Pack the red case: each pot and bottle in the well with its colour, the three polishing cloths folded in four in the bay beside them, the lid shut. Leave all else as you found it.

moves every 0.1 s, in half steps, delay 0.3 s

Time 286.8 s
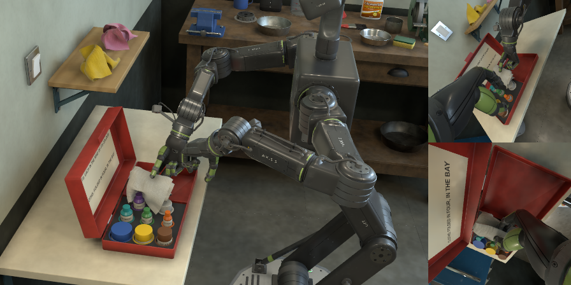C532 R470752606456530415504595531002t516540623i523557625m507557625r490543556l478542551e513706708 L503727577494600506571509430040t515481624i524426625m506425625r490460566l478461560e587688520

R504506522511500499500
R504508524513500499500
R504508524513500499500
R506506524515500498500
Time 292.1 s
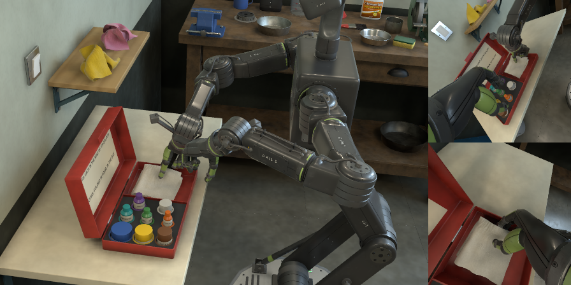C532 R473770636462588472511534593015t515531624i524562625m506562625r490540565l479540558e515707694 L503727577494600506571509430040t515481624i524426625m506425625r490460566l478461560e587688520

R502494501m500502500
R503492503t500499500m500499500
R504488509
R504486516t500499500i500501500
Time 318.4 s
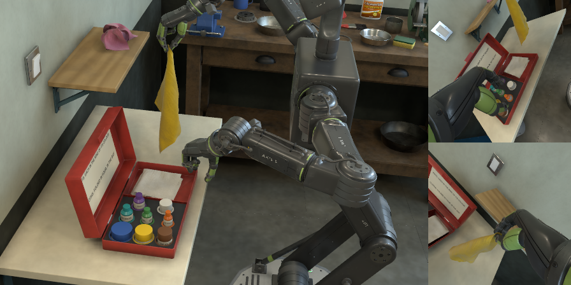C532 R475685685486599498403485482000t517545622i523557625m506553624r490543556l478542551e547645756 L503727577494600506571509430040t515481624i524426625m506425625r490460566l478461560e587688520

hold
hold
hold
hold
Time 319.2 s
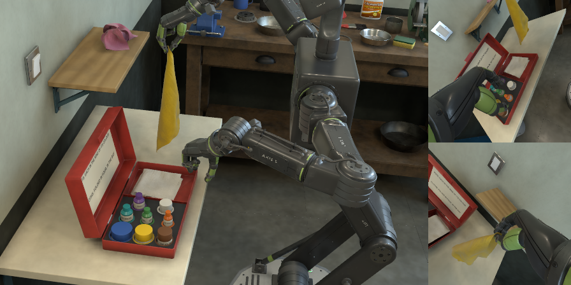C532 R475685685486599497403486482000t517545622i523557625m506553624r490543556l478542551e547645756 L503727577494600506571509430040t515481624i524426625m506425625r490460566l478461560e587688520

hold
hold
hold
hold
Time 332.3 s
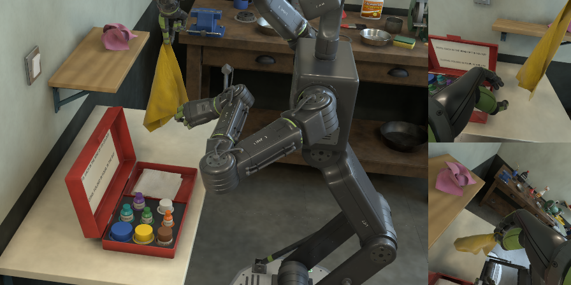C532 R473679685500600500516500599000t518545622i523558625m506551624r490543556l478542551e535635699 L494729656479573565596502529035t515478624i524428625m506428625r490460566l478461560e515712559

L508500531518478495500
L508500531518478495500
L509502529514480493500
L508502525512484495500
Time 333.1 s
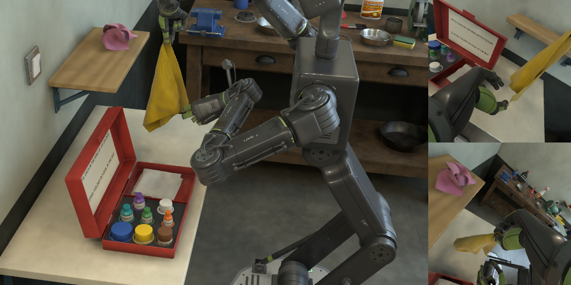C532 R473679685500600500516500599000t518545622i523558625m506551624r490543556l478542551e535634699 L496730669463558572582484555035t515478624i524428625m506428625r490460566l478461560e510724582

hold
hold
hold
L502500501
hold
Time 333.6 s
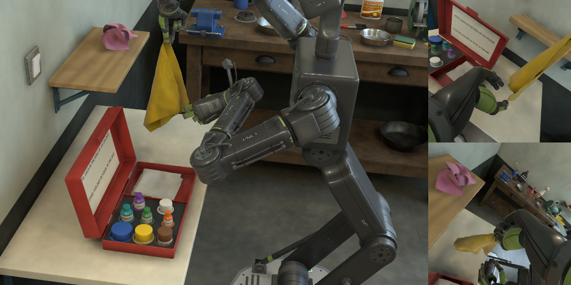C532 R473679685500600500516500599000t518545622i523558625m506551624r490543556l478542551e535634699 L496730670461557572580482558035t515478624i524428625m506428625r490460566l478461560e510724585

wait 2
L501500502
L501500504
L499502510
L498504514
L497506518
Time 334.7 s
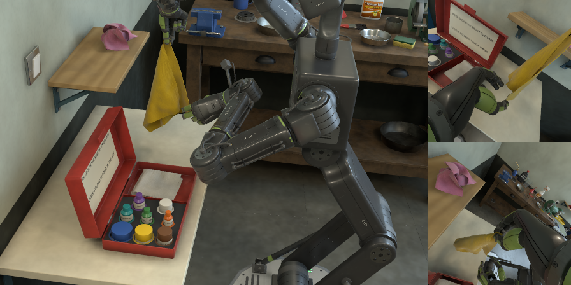C532 R473679685500600500516500599000t518545622i523558625m506551624r490543556l478542551e535634699 L495731672461557572580482558035t515478624i524428625m506428625r490460566l478461560e510725587

L497508518
L498508516
L498506514e497496510
L497502510
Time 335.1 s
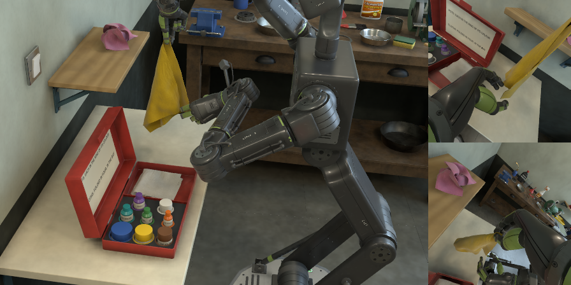C532 R473679685500600500516500599000t518545622i523558625m506551624r490543556l478542551e535634699 L494733676461557572580482558035t515478624i524428625m506428625r490460566l478461560e510726590

L498500506
L501500504
hold
hold
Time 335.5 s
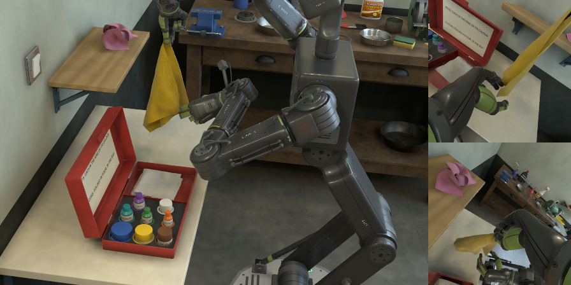C532 R473679685500600500516500599000t518545622i523558625m506551624r490543556l478542551e535635699 L492735679461557572580482558035t515478624i524428625m506428625r490460566l478461560e509726592

hold
Lt500497500i500501500m500501500l500500499
Lt500490498i500505499m500504499r500500499l500500498
Lt500496499i500502500m500501500r500500501l501500500
Lt501490498i500505499m500505499r500500498l501500499
Lt500503501i500499501m500499501r500500501l500500501
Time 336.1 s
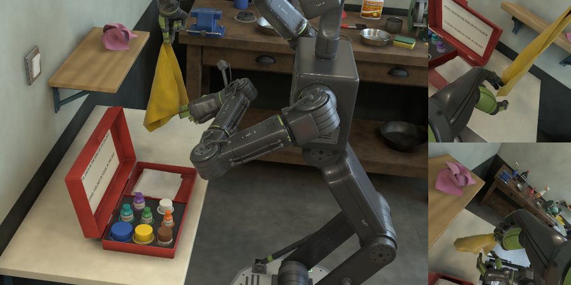C532 R473679685500600500516500599000t518545622i523558625m506551624r490543556l478542551e535635699 L492735680461557572580482558035t515478624i524428625m506428625r490460566l478461560e510726592

Lt500497500i500502500m500502500r500500499l500500499
Lt499503502m500502501r500500501l500500501
Lt500495499i500504499m500503499r499500500l501500500
Lt500502500i500499500m500499500r500500501l500500501
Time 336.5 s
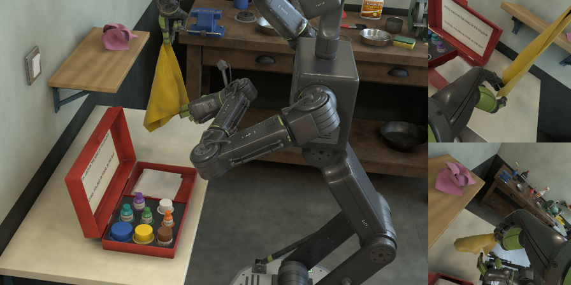C532 R473679685500600500516500599000t518545622i523558625m506551624r490543556l478542551e535635699 L492735680461557572580482557024t516470624i524432625m506432625r490460565l479461559e510726592

Li500500501m500500501
Lt500501500i500499500m500500501
Lt500492499i500503499m500504499r500500499l500500499
Lt500499500i500502500m500502499r499500500l501500500
Lt501493498i499505499m500505498r500500498l501500498
Lt500501500i500499500m500501500r500500501l501500500
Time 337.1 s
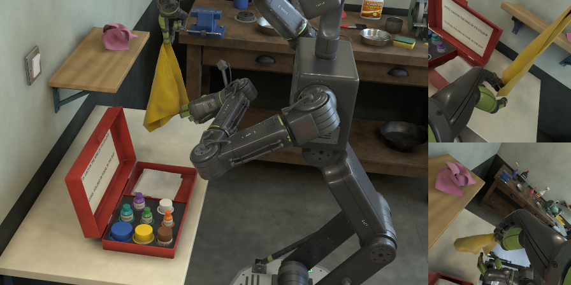C532 R473679685500600500516500599000t518545622i523558625m506551624r490543556l478542551e535635699 L492735680461557572580482558022t515470624i524434625m506434626r490460566l478461560e510726592

Lt500493498i500502499m500503499r500500499l500500499
Lt500502501i500499501m500499501r500500501l500500501
Lt500495499i500504500m500503500r500500498l500500499
Lt499506502i500500501m500499501r500500501l500500501
hold
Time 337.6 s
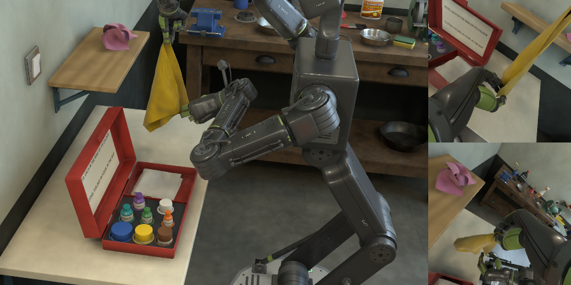C532 R473679685500600500516500599000t518545622i523558625m506551624r490543556l478542551e535635699 L492735680461557572580482558011t516463622i523437624m506438624r490460565l479461559e510726592

Lt500503501i500499500m500499500
Lt501493498i500504499m500504499r500500499l500500499
Lt501497500i500502500m500501500r500499500l501500500
Lt501491498i500504499m500503499r500500498l500500498
Lt499504501i500498500m500498501r500500501l500500501
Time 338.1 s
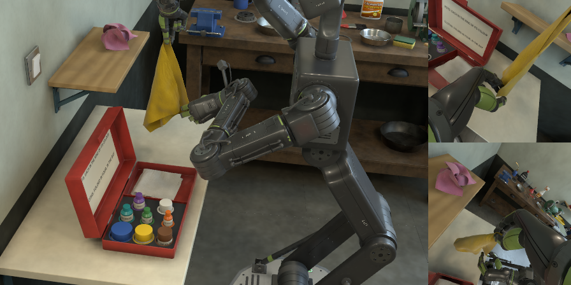C532 R473679685500600500516500599000t518545622i523558625m506551624r490543556l478542551e535635699 L492735680461557572580482558016t515468624i523437625m506438625r490460566l479461560e510726592

Lt500497499i500502499m500502499r500500499l500499500
Lt499503502i500502501m500502501r500500501l500500501
Li500502501m500503501
Lt500503501i500498501m500499501
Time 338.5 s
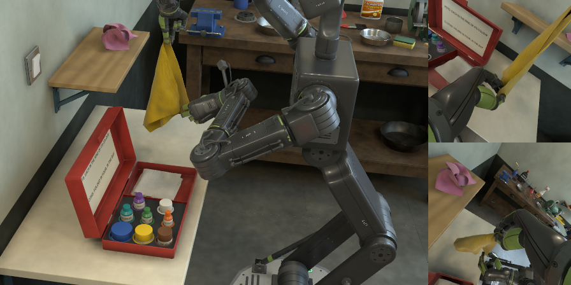C532 R473679685500600500516500599000t518545622i523558625m506551624r490543556l478542551e535635699 L492735680461557572580482558005t516461623i523441624m506440624r490460565l479461558e510726592

Lt501492498i500503499m500503499r500500499l501500499
Lt500495500i500505500m500505500r500500501l501500500
Lm500504500r500500501
Lt499498501i500504500m500504500
Lt500496500i500505500m500505500
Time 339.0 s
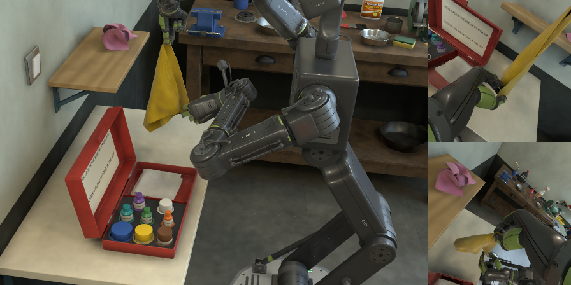C532 R473679685500600500516500599000t518545622i523558625m506551624r490543556l478542551e535635699 L492735680461557572580482558006t515463624i523441625m506442625r490460565l478461559e510726592

Lt500494500i500505500
Li500507499m500506500
Lt500493497i499505498m500504498
Lt501482494i497510496m499510495r500500498l500500498
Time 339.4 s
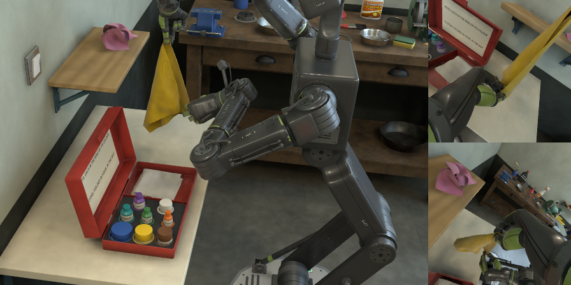C532 R473679685500600500516500599000t518545622i523558625m506551624r490543556l478542551e535635699 L492735680461557572580482558000t515459625i524446626m506447626r490460566l479461559e510726592

Lt502474490i495513495m498513493r500500497l500500497
Lt502472489i495514494m498514493r500500497
Lr500500497l501499497
Li497515494r500500497
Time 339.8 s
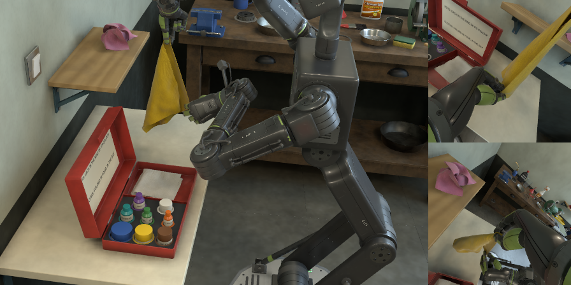C532 R473679685500600500516500599000t518545622i523558625m506551624r490543556l478542551e535635699 L492735680461557572580482558000t515459626i525449626m506449626r490460566l479461559e510726592

Lr500500497l501499498
Lr500500497l500500498
Lt502473489l500500498
Lr500499497l500500498
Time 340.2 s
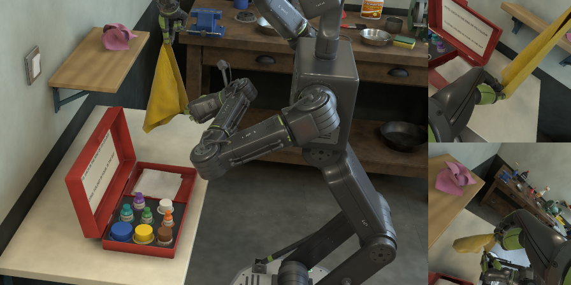C532 R473679685500600500516500599000t518545622i523558625m506551624r490543556l478542551e535635699 L492735680461557572580482558000t515458626i524448626m508451626r490460562l479460555e509726592

Ll500499498
Lt502472489
Lr499499499
Ll500499499
Lr499499499
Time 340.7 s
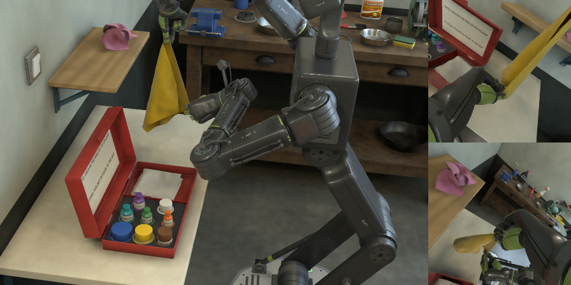C532 R473679685500600500516500599000t518545622i523558625m506551624r490543556l478542551e535635699 L492735680461557572580482558000t516458626i526450626m508451626r491459557l479459552e510726592

Lm496513493r500498499
hold
hold
hold
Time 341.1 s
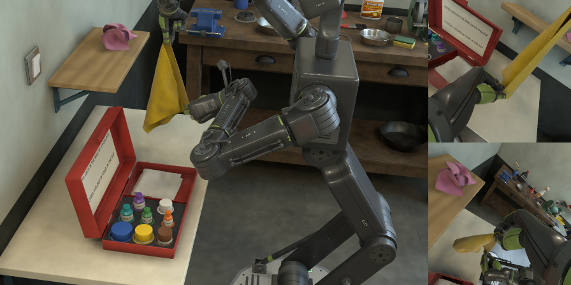C532 R473679685500600500516500599000t518545622i523558625m506551624r490543556l478542551e535635699 L492735680461557572580482558000t516458626i526449626m508451627r490457556l478458551e510726592

R505498505498502499500 L504496499498502499500
R509500513496502501500 L504496499494502500500
R512500524495502505500e505492543 L505494497489504501500
R516500533492502506500 L509494498487508501500
R518502542490504508500 L511492499484510500500
R520502547487504509500 L511490499481512501500
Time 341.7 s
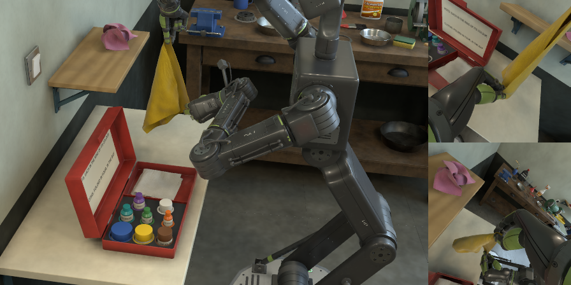C532 R474679686499600498517502598000t518545622i523558625m506551624r490543556l478542551e535634701 L493735680461559571581484557000t516458626i526449626m508451627r490457556l478458551e509726592

R522502547487504511500 L509488496479512501500
R523504546487504509500 L509490496479512501500
R523506546487504509500 L509488496481512501500
R523506546487506509500 L509488498481512501500e490470508
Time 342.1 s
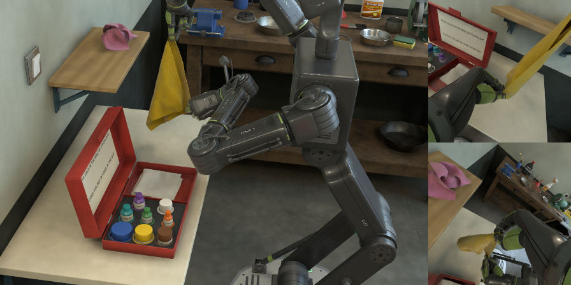C532 R477680694494599492519509598000t518545622i523558625m506551624r490543556l478542551e539630714 L494734679466566567584490553000t516458626i526449626m508451627r490457556l478458551e508722593

R523508544487506509500 L509486498479510501500e487462511
R523510544487504509500 L509484498479510501500e485456508
R525512544487504509500e532510567 L509484498479512501500e484446506
R526510542487504509500e526522571 L508484500479512501500e486438507
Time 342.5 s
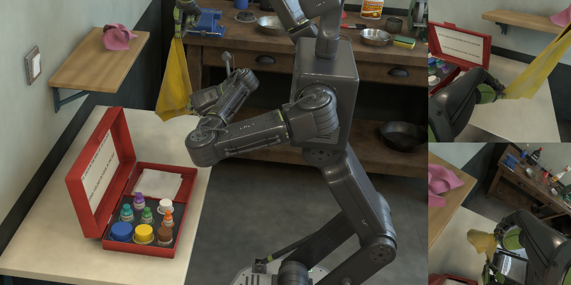C532 R481682705485597481522522595000t518545622i523558625m506552624r490543556l478542551e546628729 L496732678472576558589499545000t516458626i526450626m508451626r490457556l478458551e505717594

R524510540489504509500e527526569 L508482500481512501500e488436507
R524512540489504509500e527530567 L508480502481512501500e490434508
R525514538487504509500e527536569 L508480502479512501500e493432511
R525516538487506509500e530538566 L508478502479512501500e497432512
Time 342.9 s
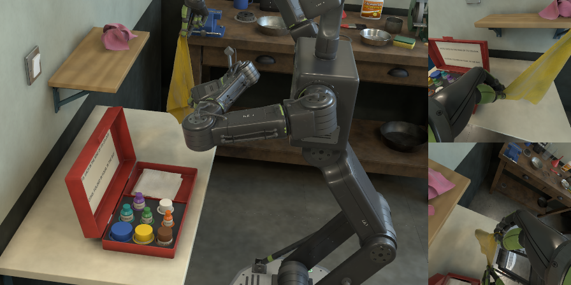C532 R486684714478594472523532592000t518545622i523558625m506552624r490543556l478542551e553630743 L498729678476584548593506537000t516458626i526450626m508451626r490457556l478458551e502706596

R526516536487506509500e531542562 L508478502479512501500e499432510
R526516536487504509500e531550560 L508478502481512501500e503434511
R526516534489504509500e533548554 L507478504481512501500e507434514
R525518532489504509500 L507476504479512501500e509430513
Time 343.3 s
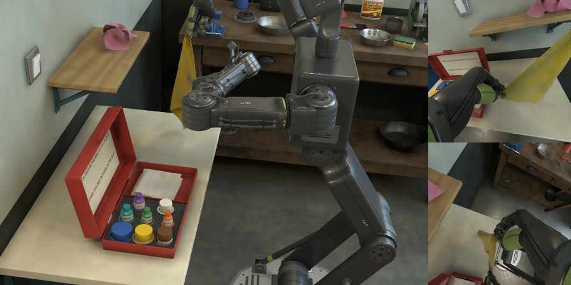C532 R491688722470589465524542587000t518545622i523558625m506552624r490543556l478542551e560637758 L499726678479591537595511528000t516457626i526450626m508451627r490457556l478458551e501691599

R525518530487504509500e536552549 L507476506479512501500e512432518
R527520530487504509500e534562549 L506476508481512501500e516436519
R527522532487506509500 L506476510481512501500e518440519
R525522530489506509500 L508474510479512501500e517454523
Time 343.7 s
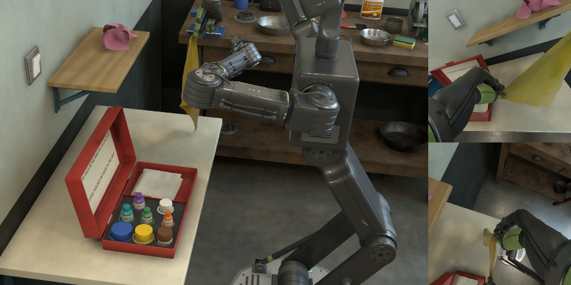C532 R495691729464584459523551583000t518545622i523558625m506552624r490543556l478542551e567647770 L500722679481595526597515518000t516457626i526450626m508451627r490457556l478458551e502677602

R526520528489504509500 L508474510479512501500e515466523
R526522526487504509500 L508474510481512501500e518460524
R525522523487504509500e540572527 L507474512481512501500e522452525
R525522523489504509500 L507474514481512503500e522460527
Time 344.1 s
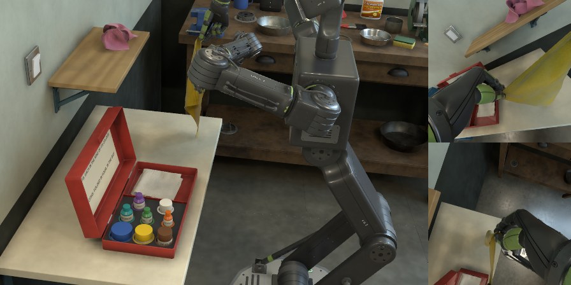C532 R500697736456576452522561576000t518545622i523558625m506552624r490543556l478542551e576660780 L501717681482598511598517506000t516457626i526450626m508451627r490457556l478458551e505664606

R527524524487504509500 L506474516481512503500
R525522521487504509500 L506474516481512501500
R524520519490504508500 L507476512482510499500
R521516516492504506500 L506480510485508500500
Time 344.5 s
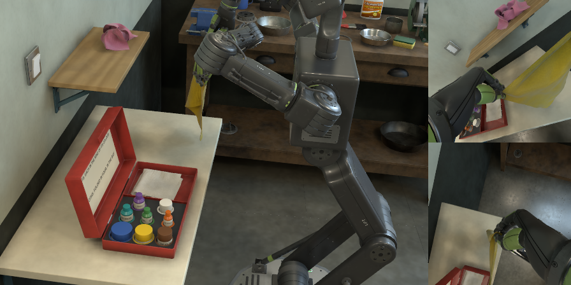C532 R504701741450569447519568570000t518545622i523558625m506552624r490543556l478542551e584674785 L502712684482598500598518496000t516457626i526450626m508451627r490457556l478458551e510656611

R514512510495504505500 L504484507489506501500
R509506505497502503500 L503490503493504502500
R506502502 L502494499
hold
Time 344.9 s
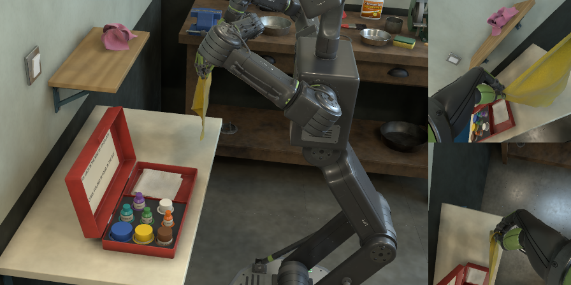C532 R509706746444560443517576563000t518545622i523558625m506552624r490543556l478542551e593686787 L503707687481597488597517486000t516457626i526449626m508451627r490457556l478458551e512652616

L502498494500500500500
hold
hold
hold
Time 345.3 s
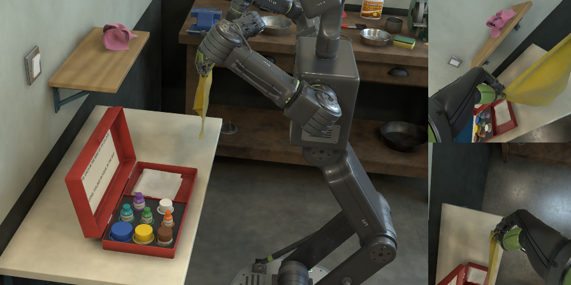C532 R510707746443559442516577562000t518545622i523558625m506552624r490543556l478542551e595689787 L503706688480597486597517484000t516457626i526449626m508451627r490457556l478458551e513651618

hold
hold
hold
hold
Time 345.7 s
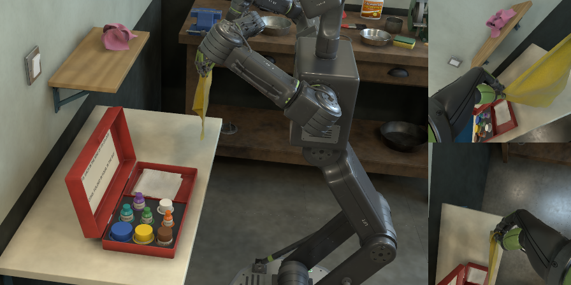C532 R510707746443559442516576562000t518545622i523558625m506552624r490543556l478542551e595689787 L503706688480597485597517484000t516457626i526449626m508451627r490457556l478458551e513651618

hold
R502498499497502497500
R502496499495504495500
R502496501492506490500
R500498500488510484500
R500498500485512479500
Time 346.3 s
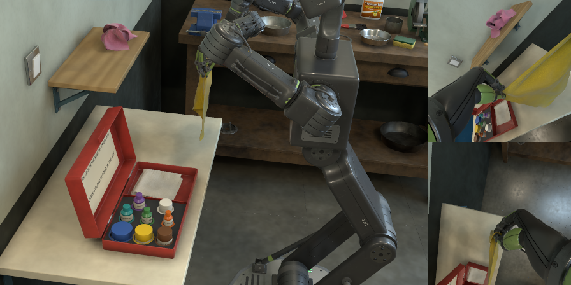C532 R510707746443559442517577562000t518545622i523558625m506552624r490543556l478542551e595689787 L503706688480597485597517484000t516457626i526449626m508451627r490457556l478458551e513651618

R501496498483512477500
R501496498483514477500
R502498501482514474500
R502496501482514474500
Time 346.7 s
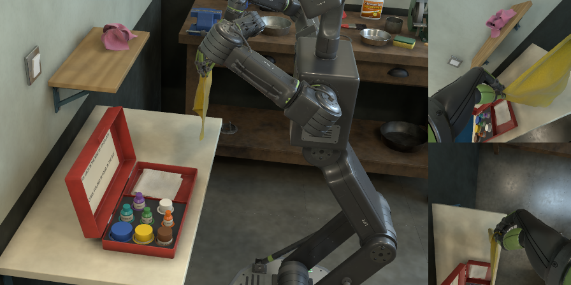C532 R510707747446560441529579554000t518545622i523558625m506551624r490543556l478542551e593686787 L503706688480597485597517484000t516457626i526449626m508451627r490457556l478458551e513651618

R500496500482514476500
R501498498482514476500
R501498498482514474500
R501496498482514474500
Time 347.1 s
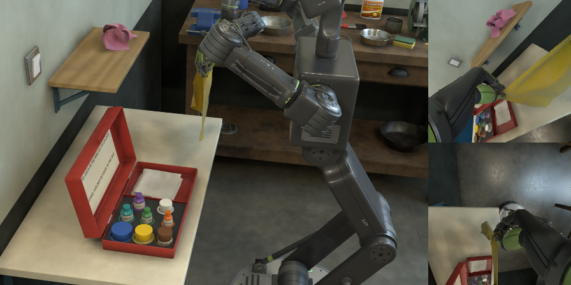C532 R510707747451561438548578539000t518545622i523558625m506551623r490543556l478542551e589681787 L503706688480597485597517484000t516457626i526449626m508451627r490457556l478458551e513651618

R500496500482514476500
R502498501482514476500i499489496
R502498499482514476500e486486496
R502498499482514476500
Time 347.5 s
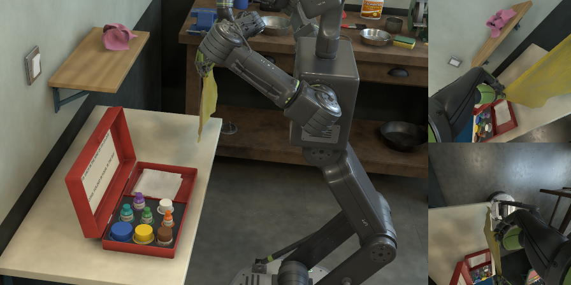C532 R509707747455561434565573523000t518545622i523558625m506551623r490543556l478542551e585678786 L503706688480597485597517484000t516457626i526450626m508451627r490457556l478458551e513651617

R502498499483512477500
R502498499484512475500
R500498500482514476500
R500498500482514476500
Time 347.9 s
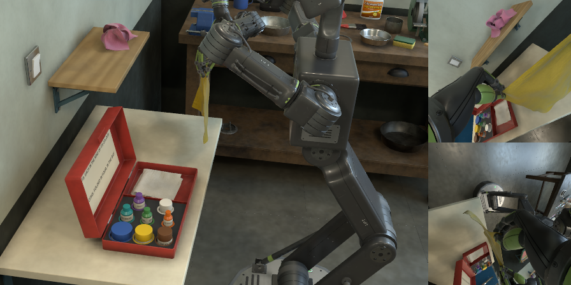C532 R510707747459559430578562506000t518545622i524557625m506551623r490543556l478542551e582676785 L503706687480597485597517484000t516457626i526450626m508451627r490457556l478458551e513651617

R502498499482514476500
R502498499482514476500
R502498499482514476500
R502498499483512477500
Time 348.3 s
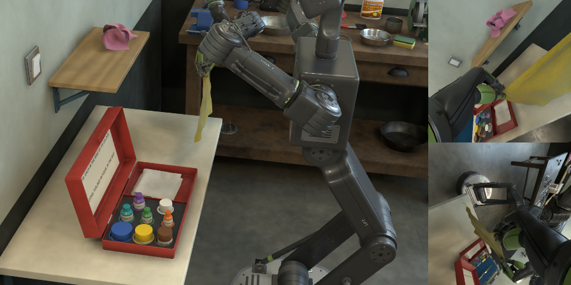C532 R509707747462557427587549493000t518545622i524557625m506551623r490543556l478542551e579675785 L503707687480597486597517484000t516457626i526450626m508451627r490457556l478458551e513651617

R502500499483512477500
R502500499482514476500
R502498499482514476500
R502498499485512479500
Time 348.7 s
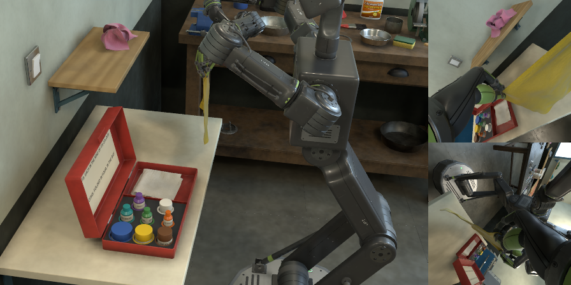C532 R509707747465554423593530478000t518545622i524557625m506550623r490543556l478542551e576675784 L503707687480597485597517484000t516457626i526450626m508451627r490457556l478458551e513651617

R502498499488510484500e498514501
R502498499491508489500
R502498499494506492500
hold
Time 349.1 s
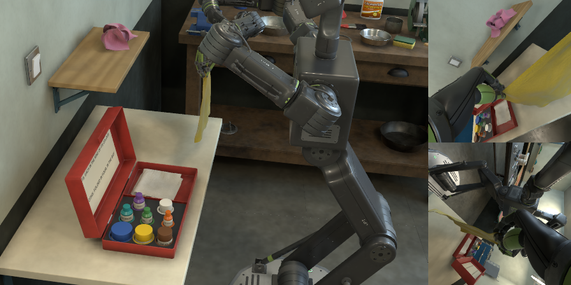C532 R509707747467549420594508466000t518545622i524557625m506550623r490543556l478542551e574677784 L503707687480597485597517484000t516457626i526450626m508451627r490457556l478458551e513651617

R502498499498500499500
hold
hold
hold
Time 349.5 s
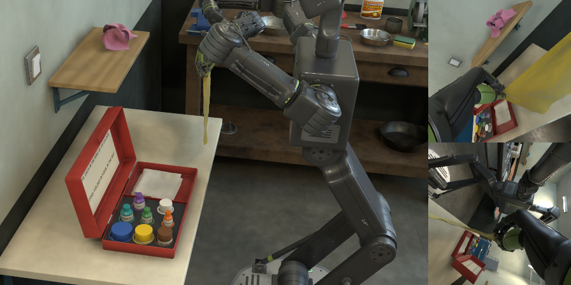C532 R509707747466547419592500462000t518546622i524557625m506550623r490543556l478542551e574678785 L503706687480597485597517484000t516457626i526450626m508451627r490457556l478458551e513651617

hold
hold
hold
hold
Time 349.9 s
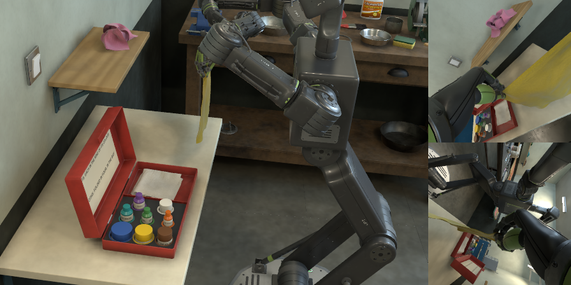C532 R509707747466547418592500462000t518546622i524557625m506550623r490543556l478542551e574678785 L503706687480597485597517484000t516457626i526450626m508451627r490457556l478458551e513651617

hold
hold
hold
hold
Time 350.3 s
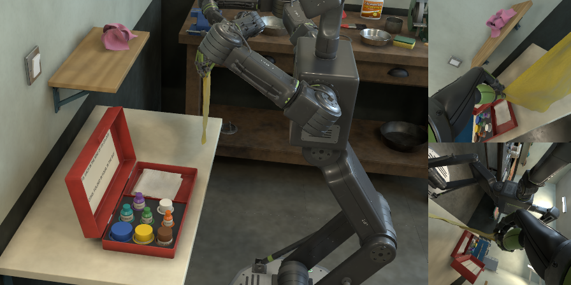C532 R509707747466547418593500462000t518546622i524557625m506550623r490543556l478542551e574678785 L503706687480597485597517484000t516457626i526450626m508451627r490457556l478458551e513651617

hold
hold
hold
hold
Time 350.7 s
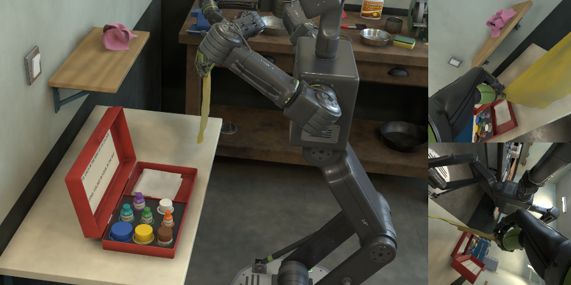C532 R509707747466547418593500462000t518546622i524557625m506550623r490543556l478542551e574678785 L503707687480597485597517484000t516457626i526450626m508451627r490457556l478458551e513651617

hold
hold
hold
hold
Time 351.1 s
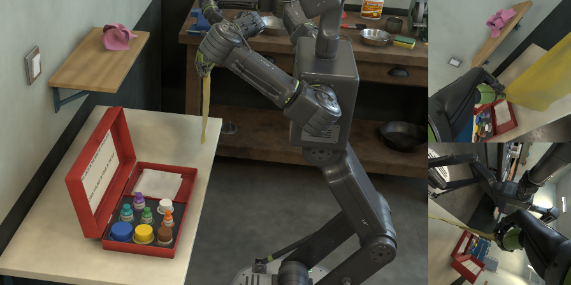C532 R509707747466547418593500462000t518546622i524557625m506550623r490543556l478542551e574678785 L503707687480597485597517484000t516457626i526450626m508451627r490457556l478458551e513651617

hold
hold
R507498496 L505500495501500498500
R514498493 L512500493500500494500
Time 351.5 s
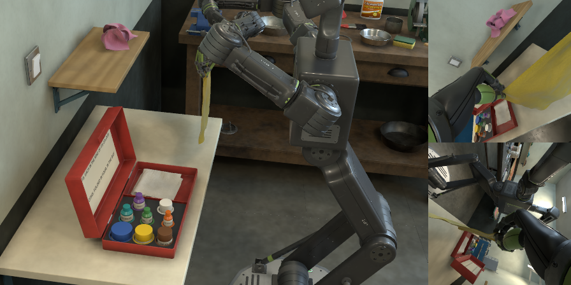C532 R509707747466547418593500462000t518546622i524557625m506550623r490543556l478542551e574678785 L503707687480597485597517484000t516457626i526450626m508451627r490457556l478458551e513651617

R523500492 L519502491499502489500
R530504487 L526504486497502487500e505488495
R538506483 L534506482496500482500e512478493
R543506480 L538504481497500481500e506488493
